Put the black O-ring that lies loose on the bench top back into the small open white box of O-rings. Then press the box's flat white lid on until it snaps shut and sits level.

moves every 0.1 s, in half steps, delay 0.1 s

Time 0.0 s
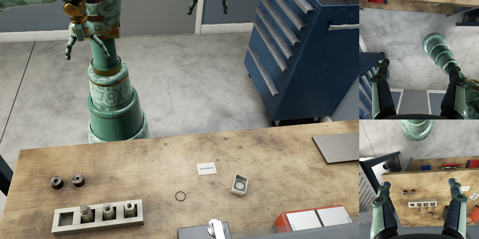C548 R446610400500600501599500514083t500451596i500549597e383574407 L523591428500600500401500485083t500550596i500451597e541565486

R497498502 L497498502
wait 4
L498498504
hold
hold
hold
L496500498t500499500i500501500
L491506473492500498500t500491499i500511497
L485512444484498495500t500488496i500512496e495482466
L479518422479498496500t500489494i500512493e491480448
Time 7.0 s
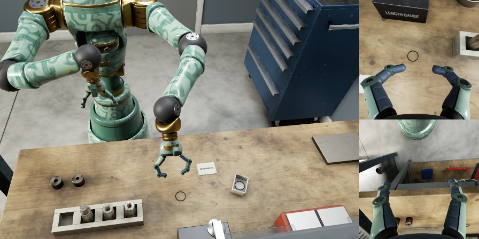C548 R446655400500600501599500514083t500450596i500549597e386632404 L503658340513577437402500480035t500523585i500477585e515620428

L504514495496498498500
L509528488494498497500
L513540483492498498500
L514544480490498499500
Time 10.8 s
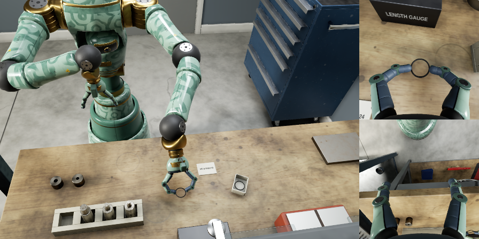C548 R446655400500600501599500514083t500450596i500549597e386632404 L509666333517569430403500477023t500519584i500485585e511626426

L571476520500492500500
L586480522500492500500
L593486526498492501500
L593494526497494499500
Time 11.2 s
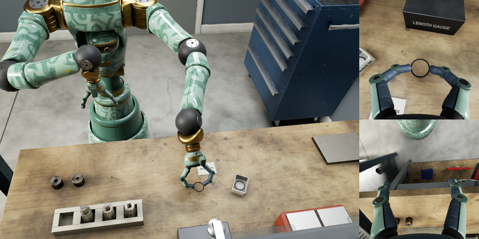C548 R446655400500600501599500514083t500450596i500549597e386632404 L525662337521569431404500472023t500519584i500485585e517625431

L584504523499494498500
L574510520499494498500
L556512519500494500500
L543510515500494500500
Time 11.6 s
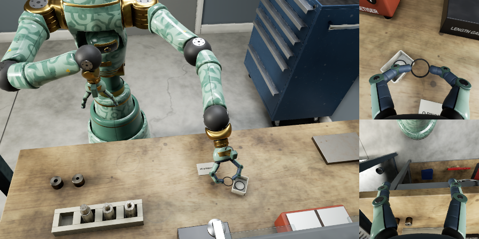C548 R446655400500600501599500514083t500450596i500549597e386632404 L541663340524568431405501468023t500519584i500485585e519626432

L526506510
L512502509499496498500
L502500508
L498498505
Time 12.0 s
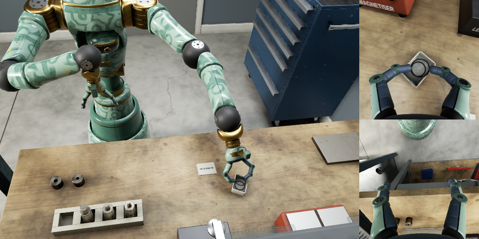C548 R446655400500600501599500514083t500450596i500549597e386632404 L549665342526568432406501465023t500519584i500485585e518628432

hold
hold
hold
hold
L494496506
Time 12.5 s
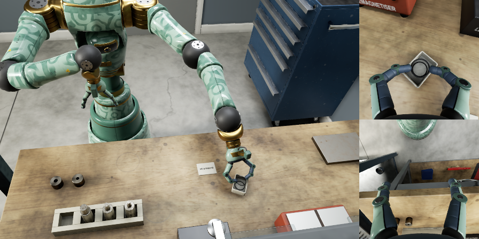C548 R446655400500600501599500514083t500450596i500549597e386632404 L549665342527568432407501464023t500519584i500485585e518628432

L492496507
hold
hold
hold
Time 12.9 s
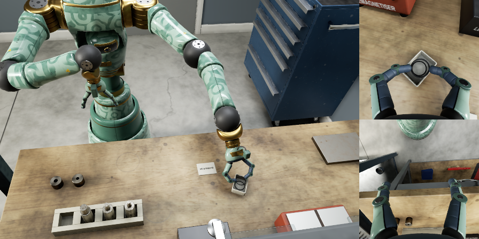C548 R446655400500600501599500514083t500450596i500549597e386632404 L549665342527568432407501464023t500519584i500485585e519628432

L497500502
L497506499
L498508501
L498506504i500503499
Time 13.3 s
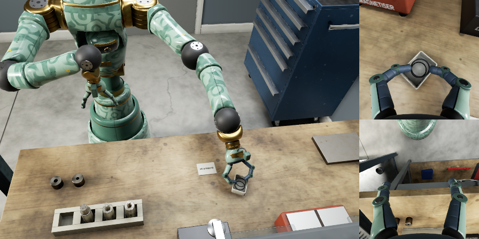C548 R446655400500600501599500514083t500450596i500549597e386632404 L549667341527568432407501464023t500519584i500485585e517628431

Lt500499500i500501500
Lt500501500i500499500
Lt500504500i500497500
Li500496500
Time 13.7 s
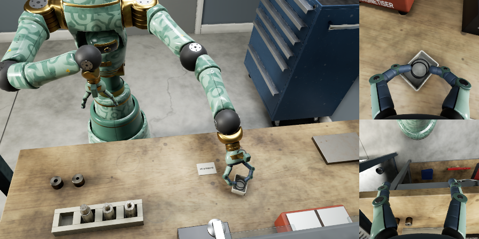C548 R446655400500600501599500514083t500450596i500549597e386632404 L549667341527568432407501464025t500520584i500484585e516629430

Lt500501500i500496500
Lt500499500
hold
Lt500499500
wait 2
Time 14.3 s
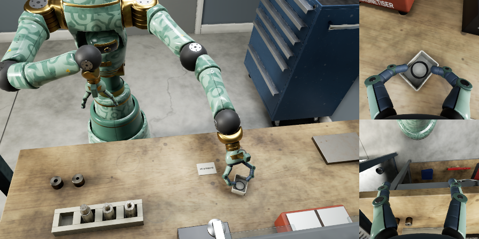C548 R446655400500600501599500514083t500450596i500549597e386632404 L549667341527568432407501464029t500520584i500480585e516629430

L497490506
L497482506
L494474506
L492466507498502501500
L483454514498514501500
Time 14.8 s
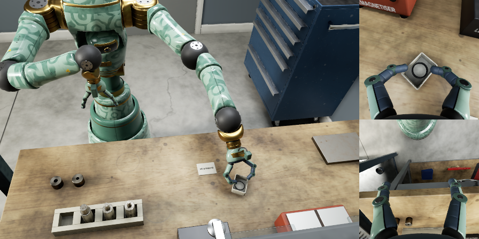C548 R446655400500600501599500514083t500450596i500549597e386632404 L549664341526568432406501465029t500520584i500480585e518627432

L472440523496528500500t500506500i500494500
L454432533495536498500t500512504i500485506
L440430541493536499500t500514506
L434446542493536499500i500490504
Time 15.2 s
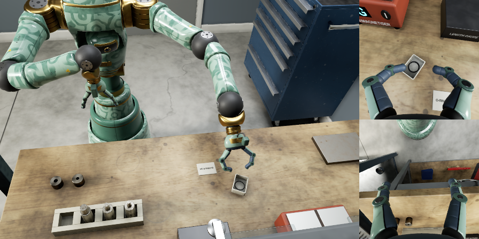C548 R446655400500600501599500514083t500450596i500549597e386632404 L542652346512566426401500484046t500528587i500471589e529622443

L434464542496536500500
L444476534496532500500
L456484527496528500500
L470490519497522499500
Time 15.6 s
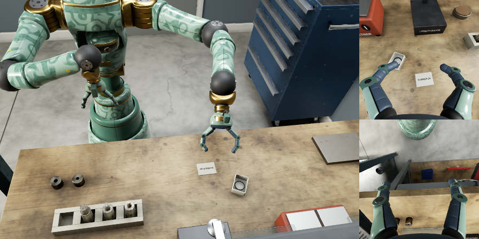C548 R446655400500600501599500514083t500450596i500549597e386632404 L531645353495563423400500506059t500535590i500465591e533621450

L480492514497514499500
hold
L495498503500502500500
hold
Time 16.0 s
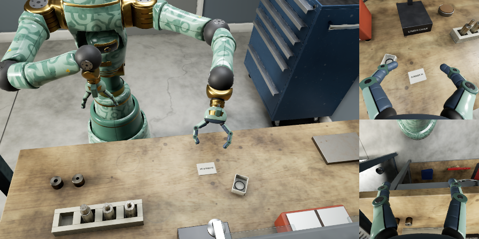C548 R446655400500600501599500514083t500450596i500549597e386632404 L526643355487562422401500517059t500536590i500465591e535621452

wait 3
L498498501
hold
L498498501
hold
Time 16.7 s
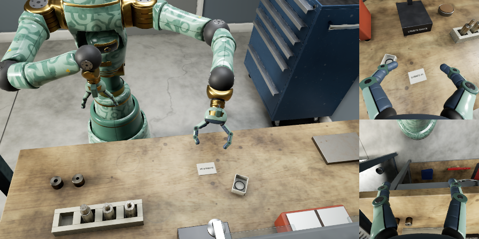C548 R446655400500600501599500514083t500450596i500549597e386632404 L527644355487562423401500517059t500536590i500465591e535621452

hold
R498500501 L497500502
R498508501e503516501 L497508502e496514493
R498524501e503534498 L497522502e498536492
R498538501e504550495 L498538501e498558492
R498550501e504560495 L498550501e500568491
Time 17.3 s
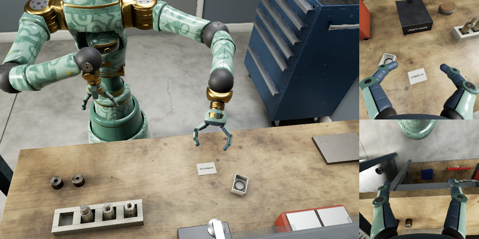C548 R446659400500600501599500514083t500450596i500549597e387638404 L526648355487562423401500517059t500536590i500465591e535628451

R498554504e502562496 L497554502e499568494
R498546504e502556496 L498546504500500500500e499560494
R497538502e502548496 L498538504e499552494
R497536502e502542495 L497534502e499548494
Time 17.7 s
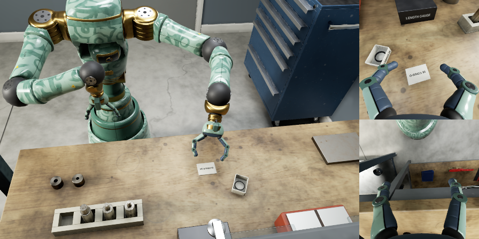C548 R446669400500600501599500514083t500450596i500549597e387650403 L527658355487562423401500517059t500536590i500465591e535641451

R497538502e502544495 L497536502e501550493
R498538501e503548494 L499536503e501554493
R499534503e505546493 L499532503e501556493
R499522503e505536493 L498520504e500548491
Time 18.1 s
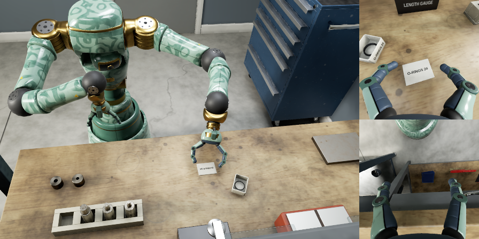C548 R446678400500600501599500514083t500450596i500549597e388660401 L527667355487562423401500517059t500536590i500465591e536652451

R498506504e504518495 Le498528492
L497496502
hold
R498500501
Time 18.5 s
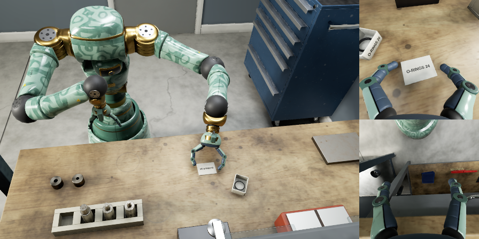C548 R446679400500600500599500514083t500450596i500549597e388662401 L526668355487562423401500517059t500536590i500465591e536655450

hold
L499502503
L499508503497502499500
L499514503
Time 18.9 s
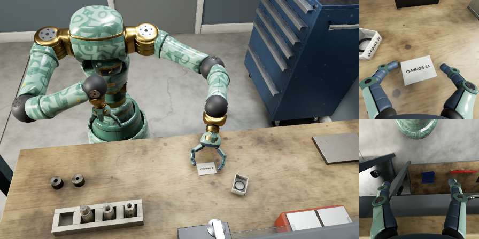C548 R446680400500600501599500514083t500450596i500549597e388662401 L527669355486562423402500517059t500536590i500465591e536655451

L498516501498502501500
L497514502
hold
Li500503498
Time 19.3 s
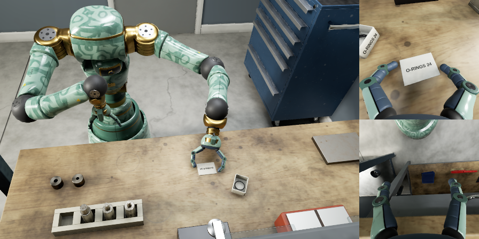C548 R446680400500600501599500514083t500450596i500549597e388662401 L527671355485560422402500519060t500535590i500464591e536656451

Lt500492495i500506496
Li500506496
L499506503t500497497i500505496
Lt500502501i500502500
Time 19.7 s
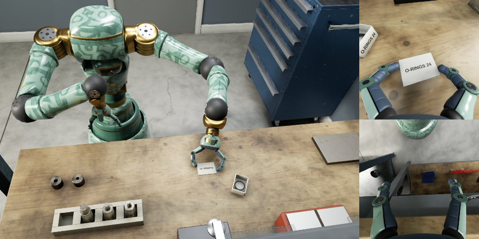C548 R446680400500600501599500514083t500450596i500549597e388662401 L527671355485561422402500519049t500529586i500469587e536656451

Lt500502504i500506500
Lt500499504
L497502502i500506500
L497500499t500497501i500507498
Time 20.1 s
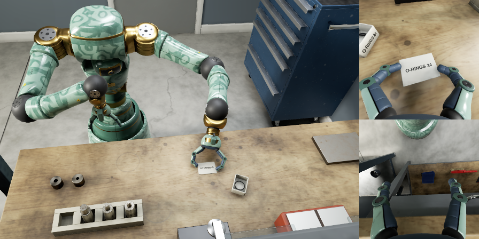C548 R446680400500600501599500514083t500450596i500549597e388662401 L527671355485561422402500519048t500531588i500471587e536656451

L497500499t500496498i500509497
L496498500t500494498
L497492502t500495499i500509497
L497484502
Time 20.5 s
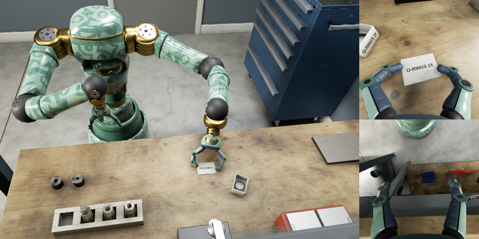C548 R446680400500600501599500514083t500450596i500549597e388662401 L527671355485561422402500519046t500530588i500473586e536656451

L498476504t500495499
L498472504
L498478501
hold
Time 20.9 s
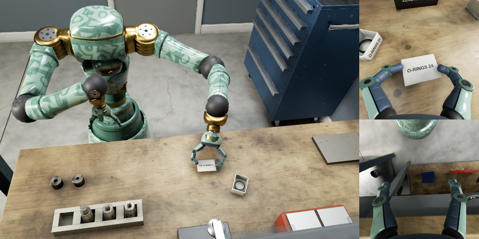C548 R446680400500600501599500514083t500450596i500549597e388662401 L527667355485561422402500519046t500531588i500474586e536655450

hold
L498498504
hold
hold
